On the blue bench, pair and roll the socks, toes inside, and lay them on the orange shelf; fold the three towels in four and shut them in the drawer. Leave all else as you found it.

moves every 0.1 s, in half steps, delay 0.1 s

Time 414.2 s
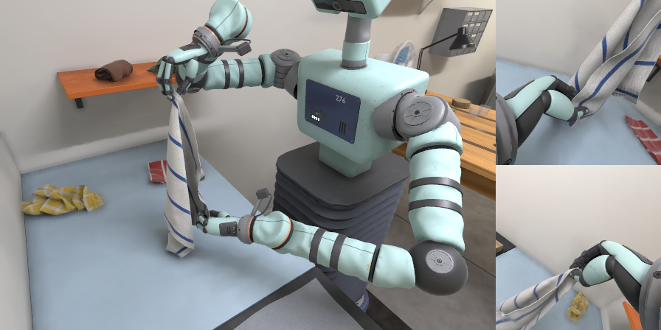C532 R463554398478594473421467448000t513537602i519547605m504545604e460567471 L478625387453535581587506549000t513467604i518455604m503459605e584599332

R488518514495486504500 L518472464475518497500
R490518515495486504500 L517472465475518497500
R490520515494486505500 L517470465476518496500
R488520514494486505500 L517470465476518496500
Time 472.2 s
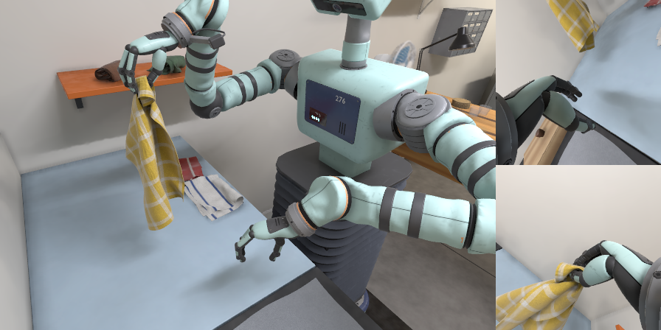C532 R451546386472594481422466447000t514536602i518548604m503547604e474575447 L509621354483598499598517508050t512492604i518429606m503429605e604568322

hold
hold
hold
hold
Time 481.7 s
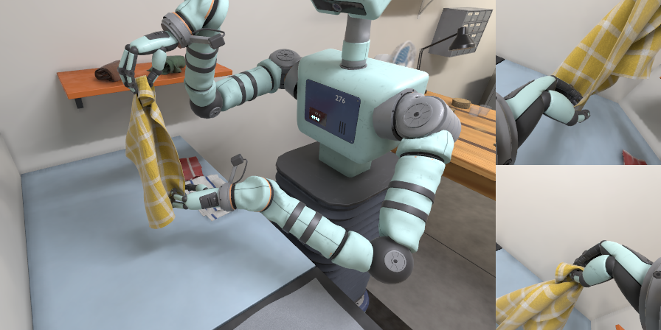C532 R450546386472594481422466447000t514536602i518548604m503547604e474575447 L463611394433524570571493570012t513473604i518448605m504447605e574617350

Lt500502500i500499500m500499500
Lt500498500i500502500m500501500
Lt500502501i500500501
Lt500500501i500501500m500500501
Lt500495499i500503499m500502500
Lt500498500i500503500m500504500
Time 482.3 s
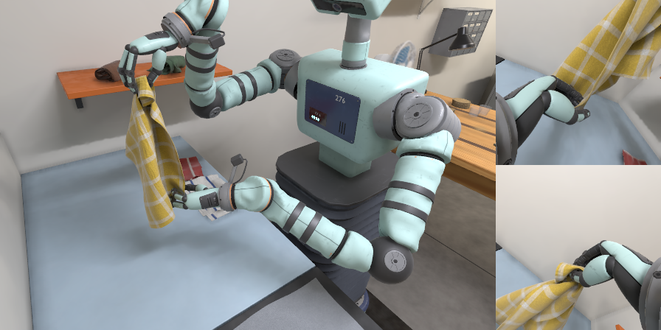C532 R450546386472594481422466447000t514536602i518548604m503547604e474575447 L463611394433524570571493570010t513471604i518449605m504447605e574617350

Lt500498500i500502500m500501500
Lt500501500m500501500
Lt500499500i500501500
Lt500495498i500503499m500502499
Lt500497500i500503500m500505500
Li500504500
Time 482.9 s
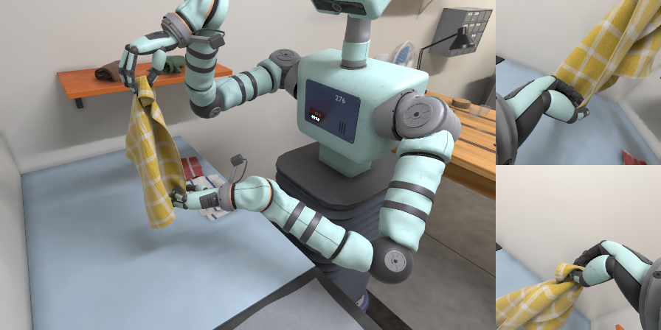C532 R450546386472594481422466447000t514536602i518548604m503547604e474575447 L463611394433524570571493570003t513468603i518453605m504450605e574617350

Lm500504501
Lt500498501i500504500m500505500
Li500505500m500505500
Lt500496500i500505499m500506499
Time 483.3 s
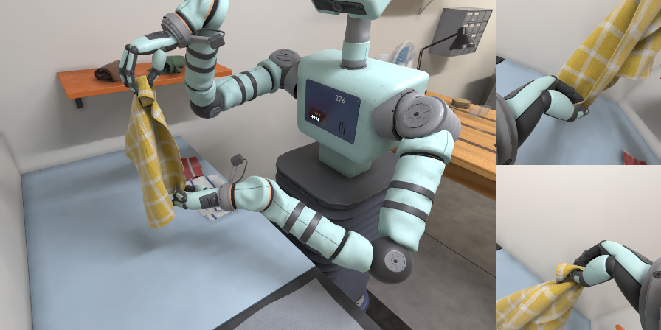C532 R450546386472594481422466447000t514536602i518548604m503547604e474575447 L463611394433524570571493570000t513467605i518455606m504456606e574617350

Lt500494500i500506499m500505500
Lt500493499
Lt500493498m500503499
Lt501487496i499508497m500505497
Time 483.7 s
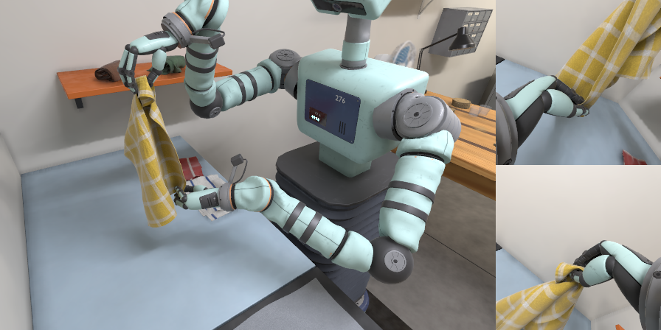C532 R450546386472594481422466447000t514536602i518548604m503547604e474575447 L463611394433524570571493570000t513468606i518458606m503459607e574617350

Lt501483494i498510496m501506496
Lm501506497
hold
hold
hold
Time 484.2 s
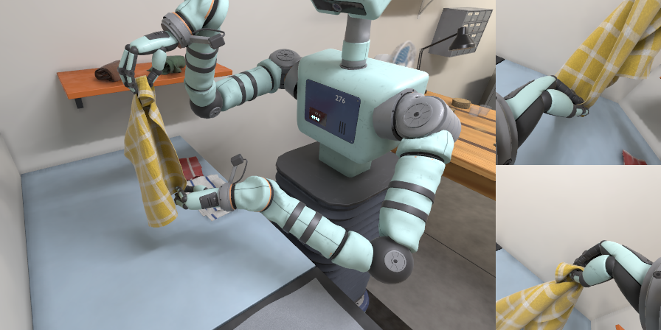C532 R450546386472594481422466447000t514536602i518548604m503547604e474575447 L463611394433524570571493570000t512467606i517458605m504460606e574617350

hold
hold
R500508510497496501500 L508494488491508499500e499464463
R497514515497494501500 L514486476480516498500
R496516517498494499500 L516484470478518497500
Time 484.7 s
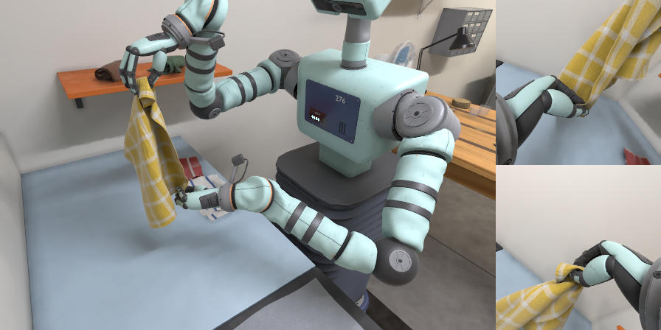C532 R450548388472594479424465445000t514536602i518548604m503547604e473577449 L464610391437530572575497566000t512467606i517458605m504460606e574611343

R496518517498494499500 L516482470478518497500
R498518518497494501500 L518482471476518496500
R496518519497494501500 L518484474476518496500
R495516518497492498500 L518484474476518496500
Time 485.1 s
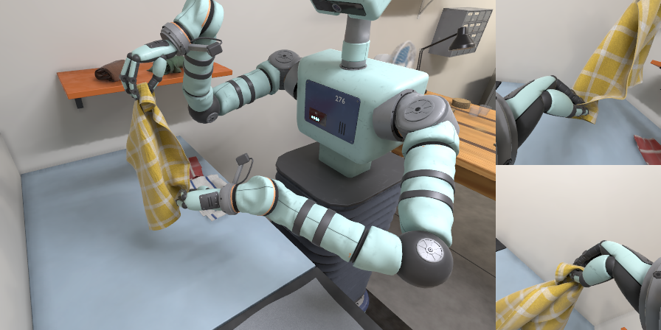C532 R449552391473593476426464442000t514536602i518548604m503547604e471582453 L468606384448544573583506555000t512467606i517458605m504460606e576593331

R496516517498492499500 L516484472477518494500
R496518517497494501500 L516484472479518495500
R496518517497494501500 L516484472478518497500
R496518517498494499500 L518484474476520496500
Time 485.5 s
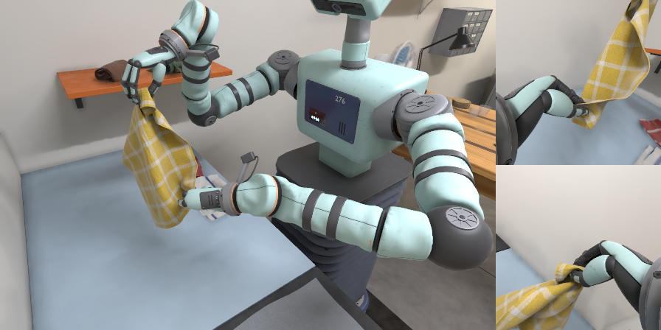C532 R448555394475593473430463439000t514536602i518548604m503547604e470587458 L472603378459558571590512542000t512467606i517458605m504460606e577572326

R498518518498494499500 L518482474476518496500e496374499
R496518519497494501500 L513472475475510497500
R496520519497494501500 L510466482473504501500
R499522519497494501500 L508466488473502504500
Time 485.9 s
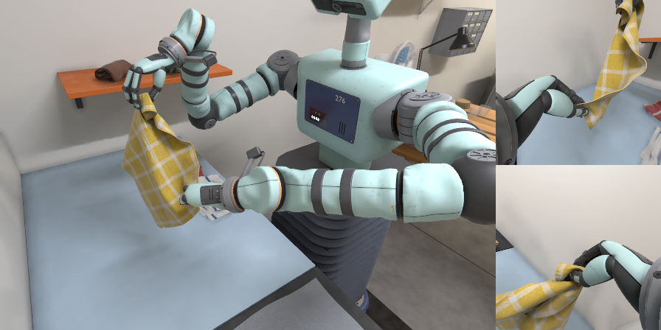C532 R447559398476592470433462436000t514536602i518548604m503547604e469592463 L475597371466571561593518531000t512467606i517458605m504460606e577552326

R500522517497496501500 L506466487473504503500
R499522516497496501500 L507464486474504502500
R498522518498494499500 L507464486474502502500
R498522518498494499500 L509466487473502503500
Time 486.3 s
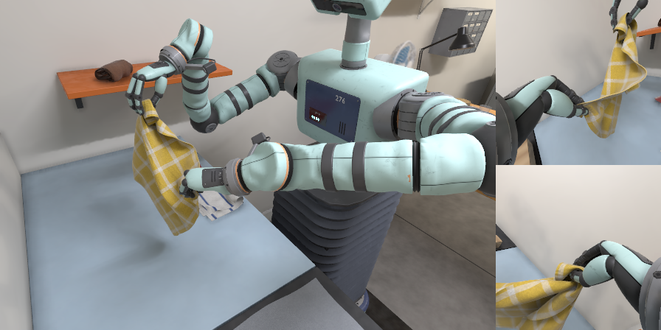C532 R446564401478592467435461435000t514536602i518548604m503547604e469597468 L476590367465581547593526525000t512467606i517458605m504460606e580543327

R499522516499496502500 L508466488473502503500
R500522517499496502500 L506466487474502502500
R499522519497496501500 L507466486474504502500
R498522518497494501500 L507464486473504504500e512464511
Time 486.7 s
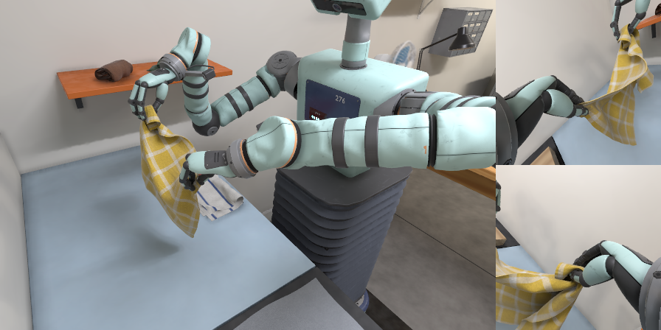C532 R445569404478591465438459433000t514536602i518548604m503547604e470602473 L477582363464588531593532517000t512467606i517458605m504460606e582536329

R498522518497494501500 L507464486473502503500e512466511
R499520519497496501500 L507466486473502503500
R499520516500496500500t500506498 L506470487474502502500
R500514510500496500500 L505482493484502501500
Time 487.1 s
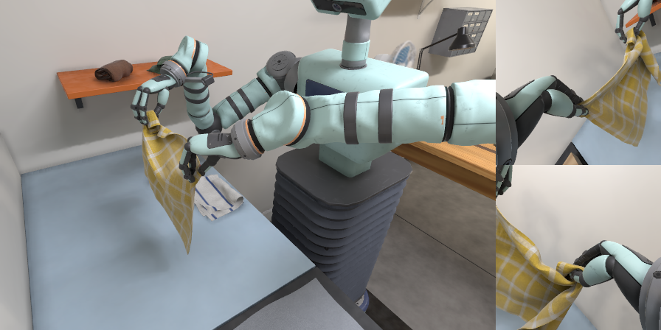C532 R445573408479591463441458431000t514536602i518548605m503547604e472607478 L478574359462592513593537508000t512467606i517458605m504460606e585529331

hold
hold
hold
R502500501
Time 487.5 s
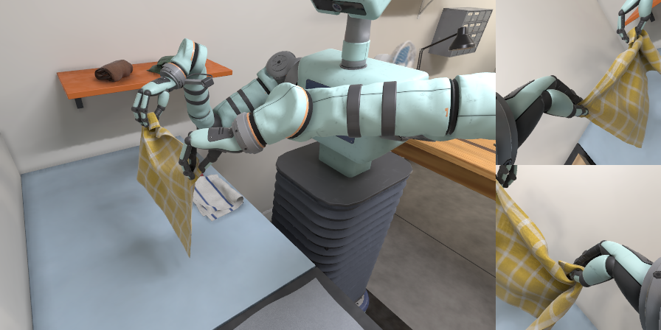C532 R445574408479590463441458431000t514536603i518548605m503547604e472608478 L478573358462592511592537507000t512467606i517458605m504460606e585529331

hold
hold
hold
hold
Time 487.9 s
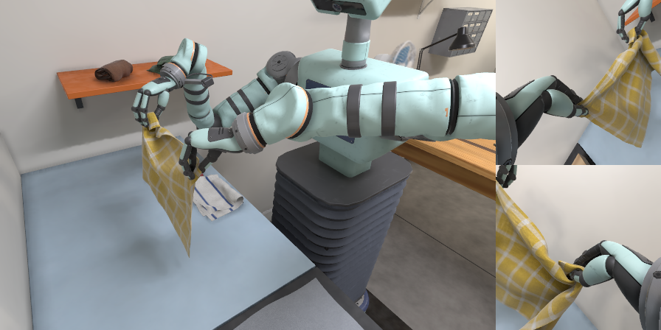C532 R445574408479590463441458431000t514536603i518548605m503547604e472608478 L478573359462592511592537507000t512467606i517458605m504460606e585529331

hold
hold
hold
hold
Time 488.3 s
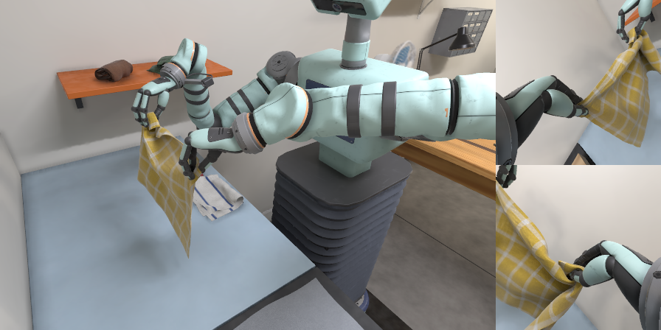C532 R445574408479590463441458431000t514536603i518548605m503547604e472608478 L478573359462592511592537507000t512467606i517458605m504460606e585529331

hold
hold
hold
hold
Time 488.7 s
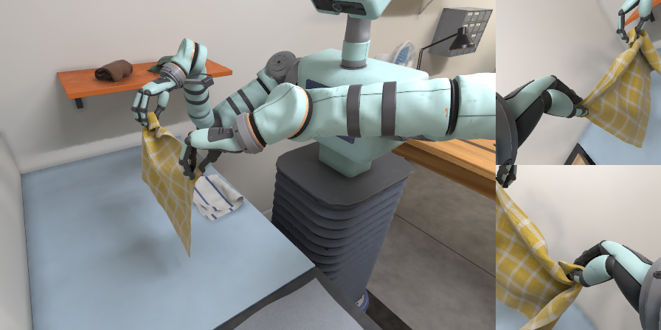C532 R445574408479590463441458431000t514536603i518548605m503547604e472608478 L478573359462592511592537507000t512467606i517458605m504460606e585529331

hold
hold
hold
hold
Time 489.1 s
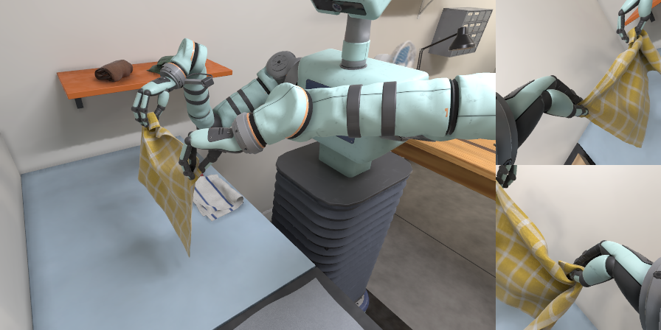C532 R445574408479590463441458431000t514536603i518548605m503547604e472608478 L478573359462592511592537507000t512467606i517458605m504460606e585529331

R502514504495500494500 L493490507500494500500
R504528505492500487500 L484478516501490498500
R504534505493500485500 L479472520501490498500
R503534507491500484500 L479472520498490499500
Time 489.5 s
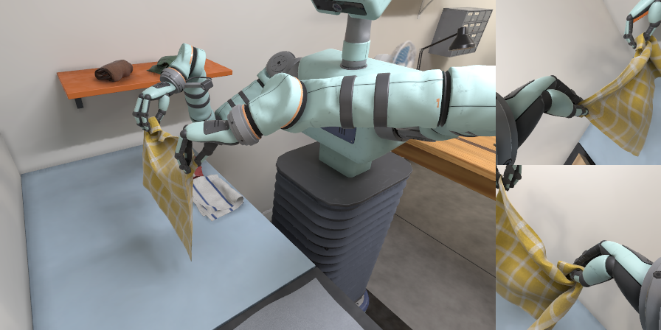C532 R445579409486590459438460433000t514536603i518548605m503547604e474612480 L475569361462592510592536513000t512467606i517458605m504460606e582527333

R503532507491500484500 L480474518498488499500
R504532505493498485500 L481474516501488498500
R503532502493498485500 L481474516501490498500
R502532504491500484500 L481476516498490499500
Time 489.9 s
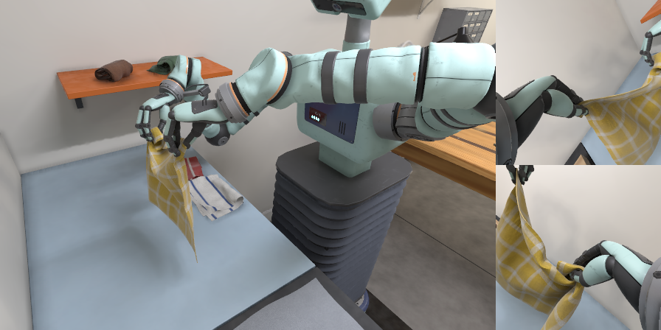C532 R446586409498588453434463435000t514536603i518548605m503547604e479617483 L471563364463593507591535521000t512467606i517458605m504460606e576522337

R504534505490500486500 L481474516498488499500
R505532503490500486500e527526504 L480474518501488498500
R509530494489500480500e526522494 L480474515503488499500
R511532484487500477500e527520489 L481474514502488501500
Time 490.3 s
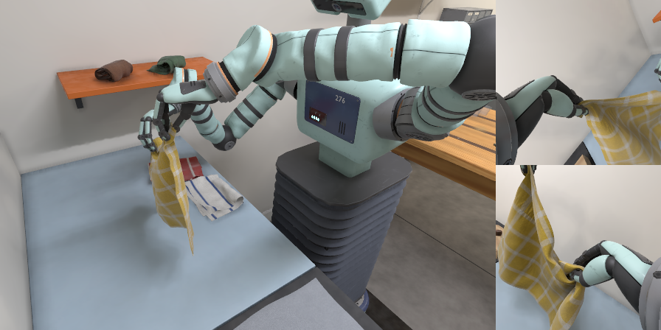C532 R447592409509584446429467437000t514536603i518548605m503547604e484623484 L466557368464593504590534529000t512467606i517458605m504460606e570518342

R513532477485502475500 L481476514502486501500
R513530477485502475500 L481476514503486499500
R512530479487502474500e519514501 L481476514503486499500e475478533
R512530479487502474500e514512512 L481476514503486499500
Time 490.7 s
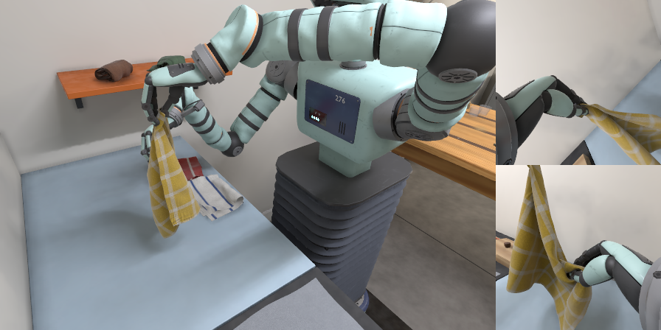C532 R450599403524574437423476442000t514536603i518548605m503547604e490627482 L461552370464593502586532539000t512467606i517458605m504461606e565514348

R512530479485502475500e517512507 L481476514501486498500
R512530479486502478500e518512505 L481476514501488498500
R509518487492500487500e509506504 L490486508502492501500
Rm501498500e501502503
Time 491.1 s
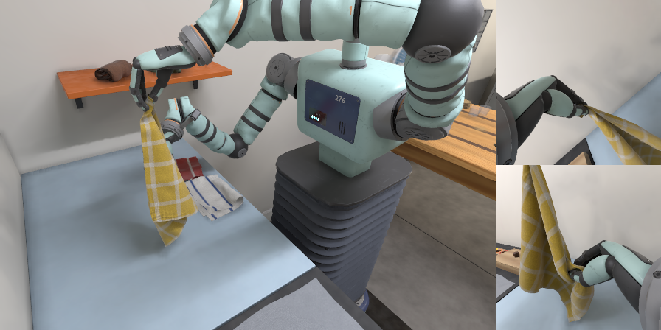C532 R452604399534563431419483444000t514536603i518548605m503547604e494630484 L457547373465594500583531547000t512467606i517458605m504461606e561511354

hold
R502502501500500500500i500493498
hold
hold
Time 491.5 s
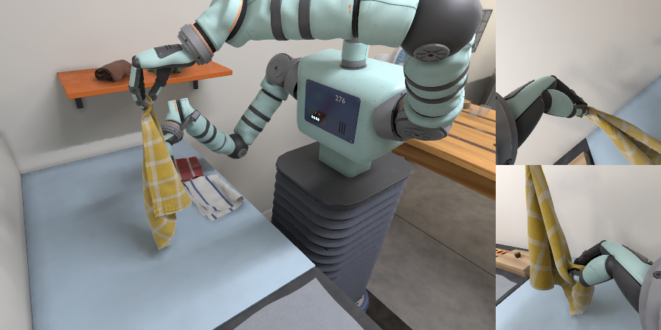C532 R452604399535563431419483444000t514536603i518548605m504546605e494630484 L457547372464593500582531547000t512467606i517458605m504461606e561511354

hold
Rt499503499i499496498m500500499
Rt499495501i499502500m499504500
Rt498490502i500506501m499507501
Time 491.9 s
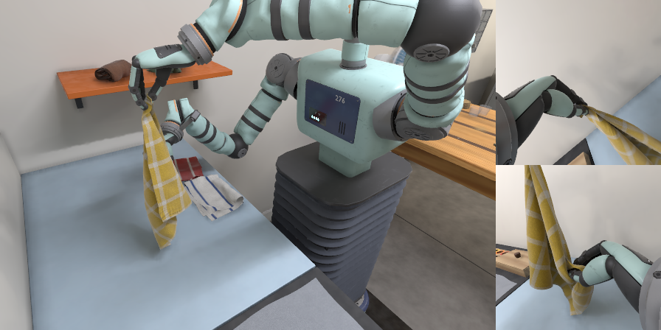C532 R452604399535563431419483444000t514535603i518548605m504547604e494630484 L457547372464593500582531547000t512467606i517458605m504461606e561511354

Rt498489502m500507501
Rt498491501
Rt500497500
hold
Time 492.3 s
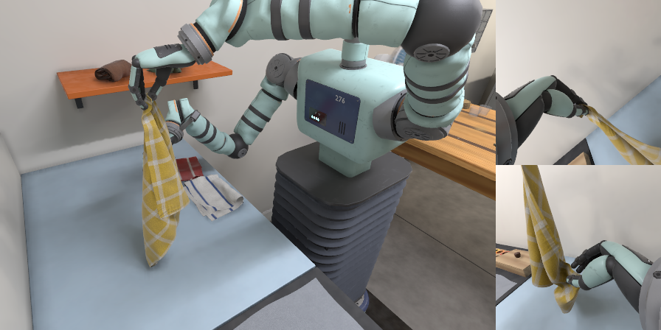C532 R452604399534563431419483444017t512524605i518553606m504554605e494630484 L457547372464593500582531547000t512467606i517458605m504461606e561511354

Rt500498500i500503500m500502500
Rt500497500i500504500m500504500
L502500501501500498500
Rt500498500
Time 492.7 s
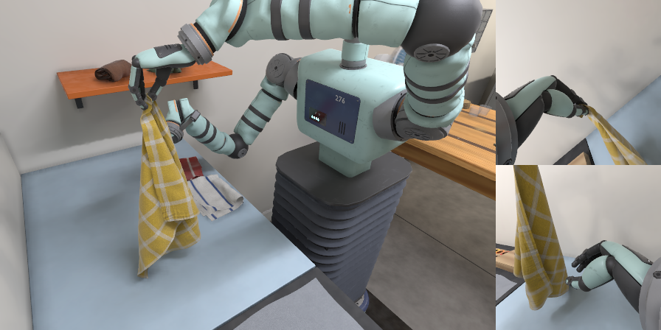C532 R452604399534563431419483444022t513522605i518557606m504557605e494630484 L457547372465594501583531547000t512467606i517458605m504461606e561511354

hold
L503502502
Rt500497500i500503499m500503500
Rt500496500i500504499m500504500
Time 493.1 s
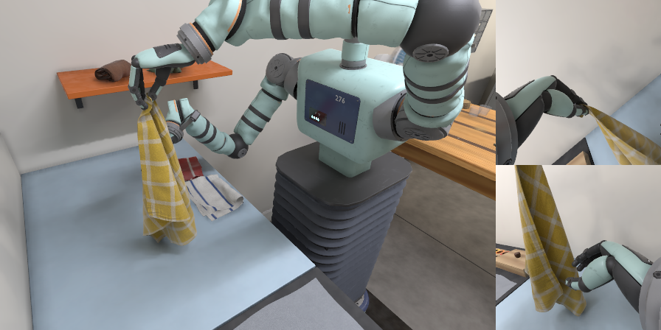C532 R452604399534563431419483444024t512521604i518558606m504558605e494630484 L457547373465594501583531547000t512467606i517458605m504461606e561511354

Rt500496500
hold
Rt500496500i500503500m500503500
Rt500495500i500504500m500504500
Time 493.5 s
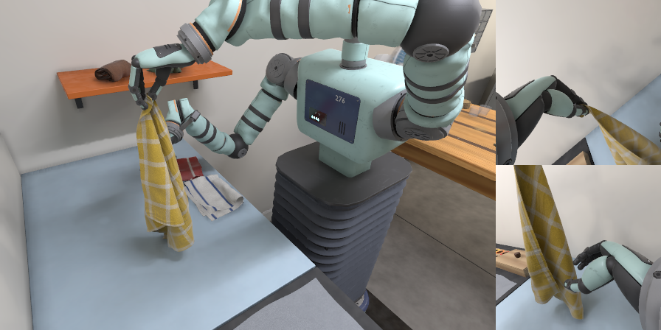C532 R452604399534563431419483444032t512517604i518562605m504562605e494630484 L457547373465594501583531547000t512467606i517458605m504461606e561511354

hold
hold
Rt500497500i500503500m500503500
Rt500496500i500504500m500504500
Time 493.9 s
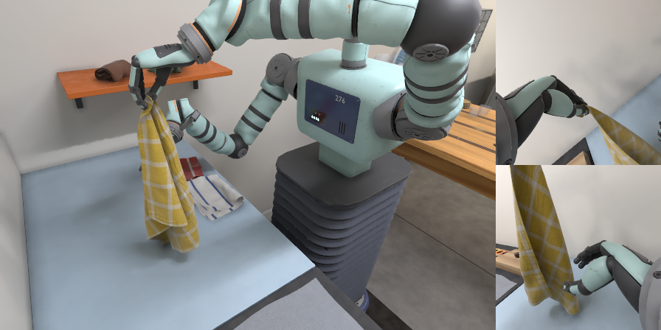C532 R452604399534563431419483444040t512513604i518565605m504566605e494630484 L457547373465594501583531547000t512467606i517458605m504461606e561511354

hold
hold
hold
hold
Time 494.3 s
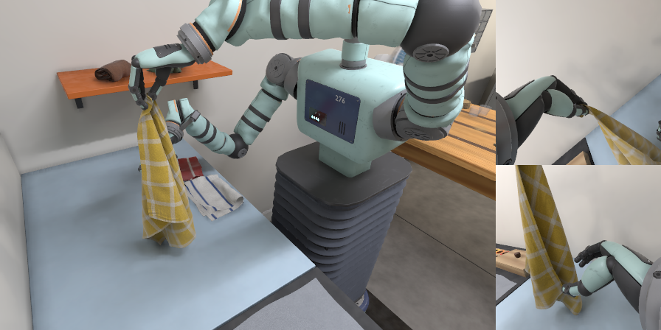C532 R452604399534563431419483444046t512510604i518568605m504569605e494630484 L457547373465594501583531547000t512467606i517458605m504461606e561511354

Rt501497500i499503500m500503500
Rt501496500i499505500m500504500
hold
hold
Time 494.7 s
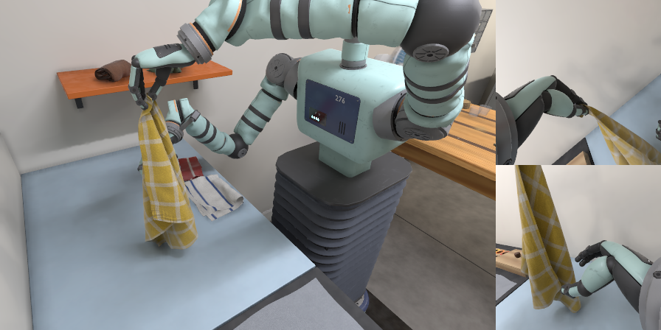C532 R452604399534563431419483444053t513507604i517573605m504572605e494630484 L457547373465594501583531547000t512467606i517458605m504461606e561511354

hold
Rt500499500
R503500507498502499500
R499502523495504494500
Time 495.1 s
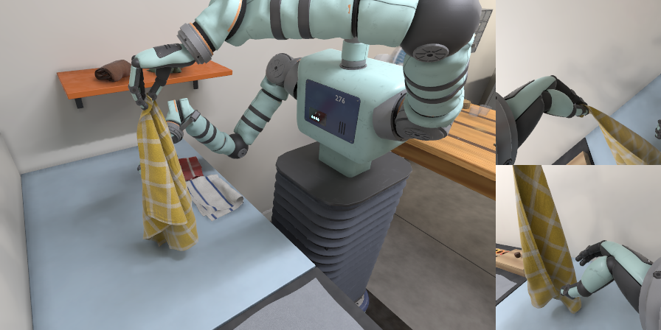C532 R452604399534563430418483445055t513506604i517573605m504573605e494630484 L457547373465594501583531547000t512467606i517458605m504461606e561511354

R497502539491506489500
R495504545487506487500
R495504545487506487500
R495502545489506488500
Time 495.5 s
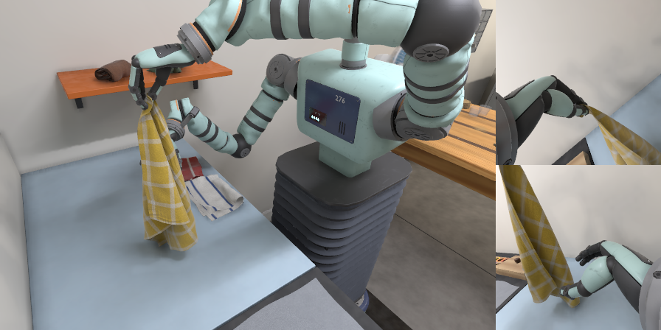C532 R451604410537552423414487451055t513506604i517573605m504573605e497633491 L457547373465594501583531547000t512467606i517458605m504461606e561511354

R495502545489506488500e519512522
R497504544487506487500
R498504538489506488500
R500502522
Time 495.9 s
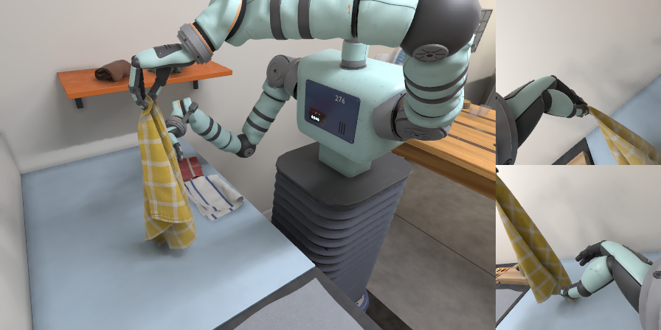C532 R450604418537542417411491456055t513505604i517573605m504573605e502635496 L457547373465594501583531547000t512467606i517458605m504461606e561511354

hold
hold
hold
hold
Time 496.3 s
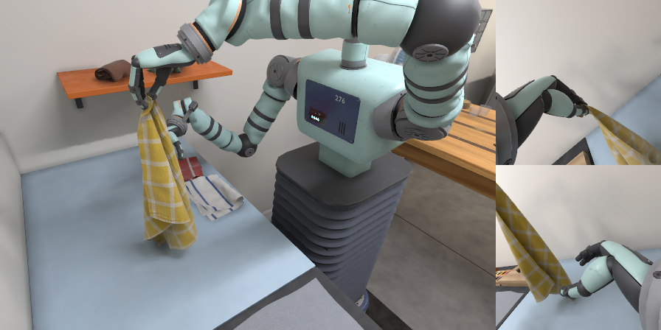C532 R450604418537542417411491455055t513506604i517573605m504573605e502636497 L457547373465594501583531547000t512467606i517458605m504461606e561511354

hold
R503500499
hold
hold
hold
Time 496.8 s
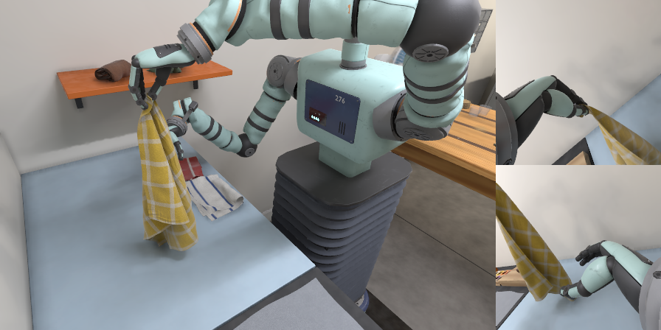C532 R450604418537542417411491455055t513506604i517573605m504573605e502636497 L457547373465594501583531547000t512467606i517458605m504461606e561511354

hold
hold
hold
hold
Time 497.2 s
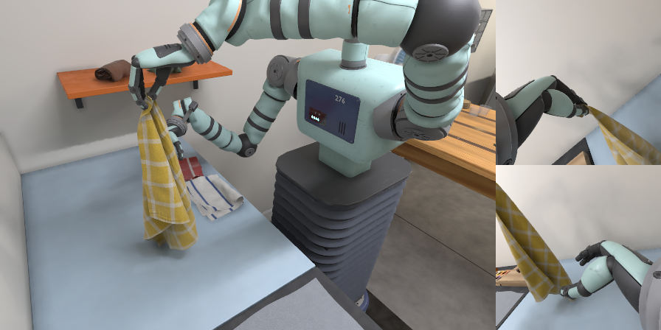C532 R450604418537542417411491455055t513506604i517573605m504573605e502636497 L457547373465594501583531547000t512467606i517458605m504461606e561511354

hold
hold
hold
hold
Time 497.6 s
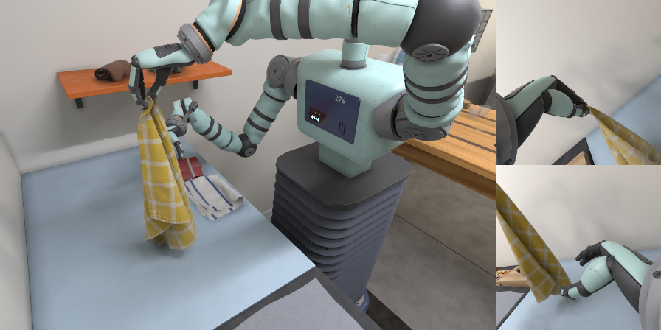C532 R450604418537542417411491455055t513505604i517573605m504573605e502636497 L457547373465594501583531547000t512467606i517458605m504461606e561511354

hold
L511502505499508502500
L520504509497516501500
L524506507498520499500
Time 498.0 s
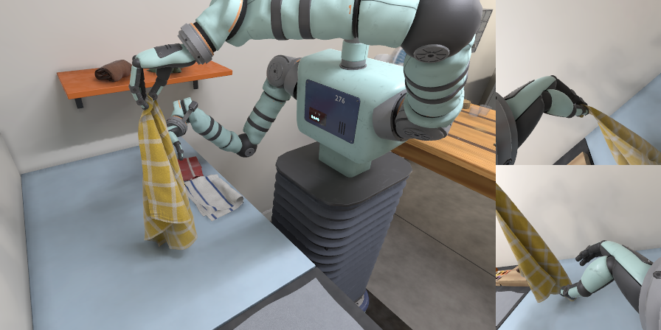C532 R450604418537542417411491455055t513506604i517573605m504573605e502636497 L459548374465594502585531542000t512467606i517458605m504461606e563512352

L523506509500520500500
L522506510500518500500
L522506510498518499500
L522504510498520499500
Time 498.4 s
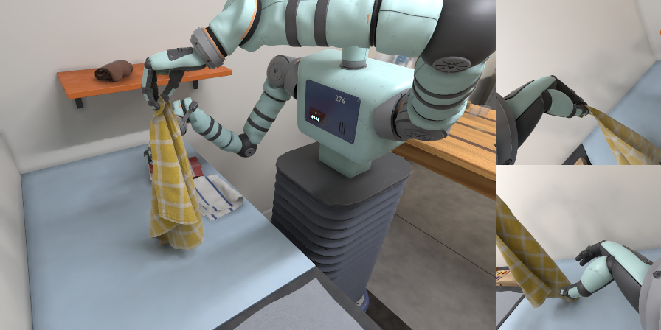C532 R450604418537542417411491455055t513505604i517573605m504573605e502636497 L463549375465594506590531530000t512467606i517458605m504460606e567514347

L522506510500520500500
L522506510500518500500
L522506510498518499500
L522506510498520499500
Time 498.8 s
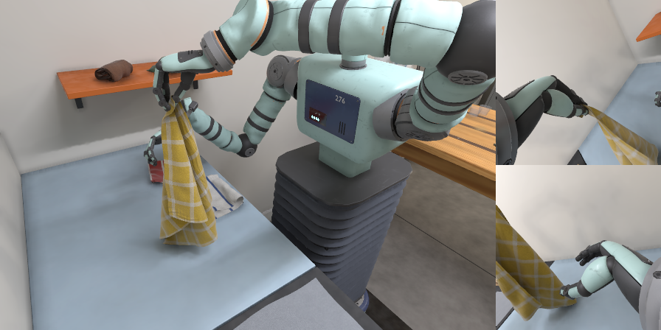C532 R450604418537542417411491455055t513506604i517573605m504573605e502636497 L467549378467594510593531517000t512467606i517458605m504460606e570516343

L522506510500520500500
L523506509500518500500
L520506509498516499500
L514504507498510499500
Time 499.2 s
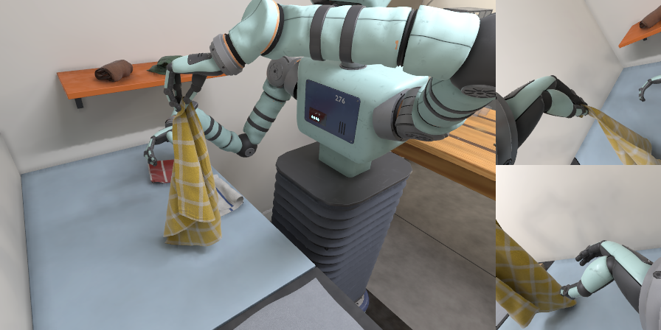C532 R450604418537542417411491455055t513506604i517573605m504573605e502636497 L472551380469594513595531503000t512467606i517458605m504460606e574519340

L507502505500504500500
hold
hold
hold
